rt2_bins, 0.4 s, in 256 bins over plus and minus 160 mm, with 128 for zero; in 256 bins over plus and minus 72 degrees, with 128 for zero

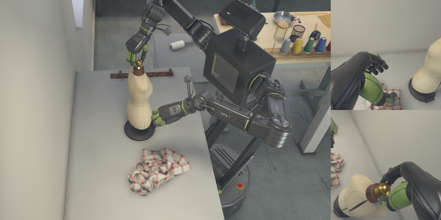R 443 -198 460, 0 1 -100, 99 13 0, 22, tips 15 28 124, 24 65 125, 6 64 125, -10 41 58, -21 41 52. L 466 32 354, -11 -51 -85, -97 23 -1, 59, tips 15 -9 124, 21 -84 126, 4 -84 126, -13 -84 121, -28 -86 109. Base. Camera 1084 831 1509, -41 -52 -75, -82 58 4

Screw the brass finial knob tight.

0 128 129 128 128 128 123 236 128 128 128 128 128 128 128 128 128 128 129 127 128 128 128 128 128 128 128 128 128 97 128 128 128 128 128 128 128 128 128 128 128 128 128 128 128 128 128 128
